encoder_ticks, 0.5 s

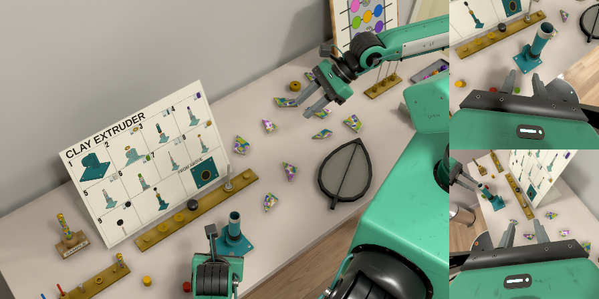R joints 62 88 -74 135 -92 37 -11, 451 -270 1054, 42 58 -70, 82 -58 1, 41. L joints 12 52 -41 132 -131 56 -4, 422 135 902, 33 -58 -74, -86 -50 1, 36. Torso joints 706. Base. Camera 64 618 2044, 37 -51 -78, -81 -58 0
2748,3047,1209,3588,999,2472,1924,41,2182,2637,1582,3550,558,2689,2006,36,706,0,0,2048

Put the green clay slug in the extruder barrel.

2748,3046,1209,3588,998,2472,1924,41,2097,2646,1585,3502,481,2614,2017,36,706,0,0,2048
